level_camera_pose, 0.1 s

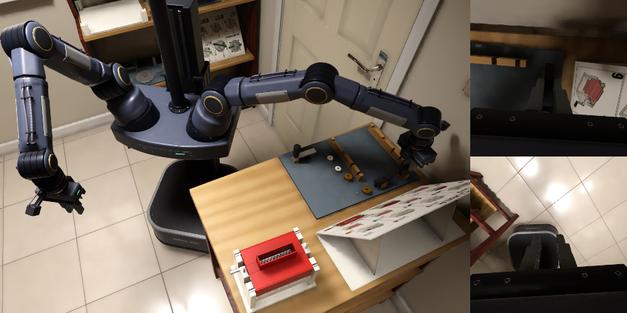R -503 857 485, 0 100 0, -99 0 16, 24. L 553 889 652, 20 98 8, 37 0 -93, 13. Base. Camera 969, -2 79 62, 100 3 0
R374714371500600500401500516024 L638722413520598508537500407013 B500500500

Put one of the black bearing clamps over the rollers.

L635711410520598507532500405000
